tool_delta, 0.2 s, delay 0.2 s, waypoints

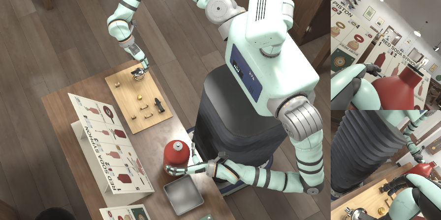R -77 1539 892, 3 100 -3, 68 -4 -73, 61, tips 12 2 104, 18 76 105, 4 76 105. L 79 1502 484, -66 9 75, 75 0 66, 81, tips 13 26 94, 18 -105 94, 3 -105 95. Base. Camera 1677, 2 91 40, 100 -2 0

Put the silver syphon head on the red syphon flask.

R497492501505500496500t500500500i500500500m500500500 L500500500500501500500t500500500i500500500m500500500 B500500500
